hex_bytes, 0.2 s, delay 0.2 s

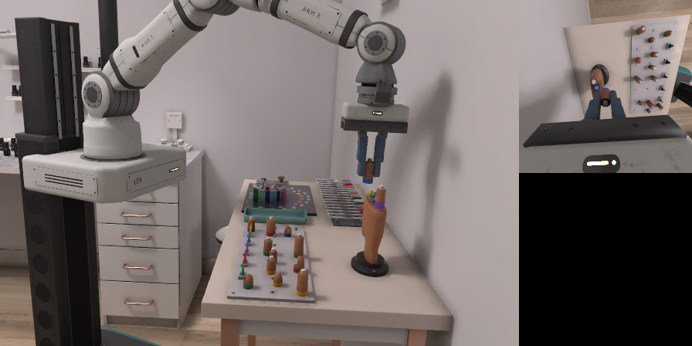R 208 168 795, -1 100 1, -100 -1 5, 17. Base. Camera 361, 1 22 98, 100 -3 0

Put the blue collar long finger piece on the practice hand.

7FD7AD827800800800FFF800800800
